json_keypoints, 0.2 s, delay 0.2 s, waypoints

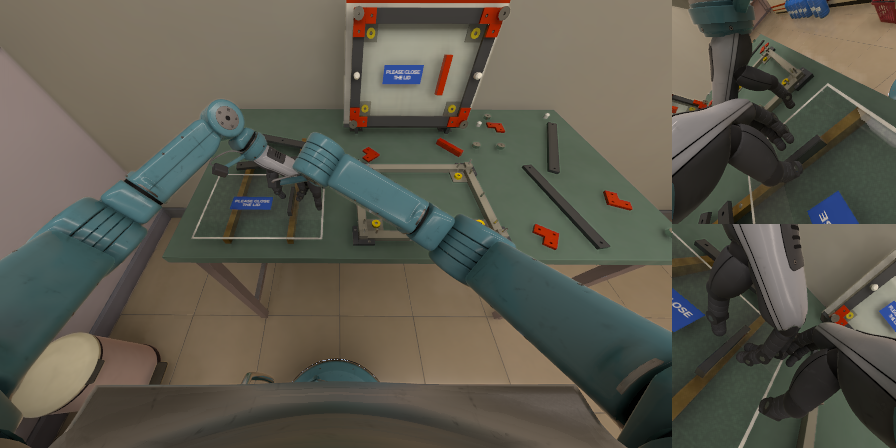R 561 42 62, 0 0 -100, 100 -1 0, 60, tips 15 9 124, 24 84 126, 6 84 125. L 562 118 60, 0 0 -100, 0 100 0, 27, tips 15 -26 124, 24 -68 125, 7 -68 125. Base. Head 0 55. Camera 161 0 500, 57 0 -82, 0 -100 0
{"right": {"points": [561.0, 41.7, 182.1, 520.7, 42.4, 62.2, 600.8, 41.7, 62.0], "thumb": [14.7, 9.0, 124.0], "index": [23.9, 84.3, 125.7], "middle": [6.1, 83.9, 125.2]}, "left": {"points": [561.8, 118.0, 180.4, 561.9, 141.7, 60.4, 562.0, 94.9, 60.3], "thumb": [15.2, -26.0, 124.0], "index": [24.0, -67.8, 125.2], "middle": [6.8, -67.8, 125.0]}, "base": [0.0, 0.0, 0.000], "head": [-0.001, 0.961]}

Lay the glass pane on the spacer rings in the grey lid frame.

{"right": {"points": [559.8, 42.2, 167.3, 519.8, 41.7, 47.2, 600.2, 42.2, 47.4], "thumb": [14.7, 8.9, 124.0], "index": [23.9, 84.8, 125.6], "middle": [6.0, 84.1, 125.2]}, "left": {"points": [562.5, 117.8, 165.8, 562.7, 142.3, 45.9, 562.8, 94.8, 45.6], "thumb": [15.1, -26.1, 124.0], "index": [24.8, -68.5, 125.1], "middle": [6.8, -67.8, 124.9]}, "base": [0.3, -0.3, 0.000], "head": [0.001, 0.961]}
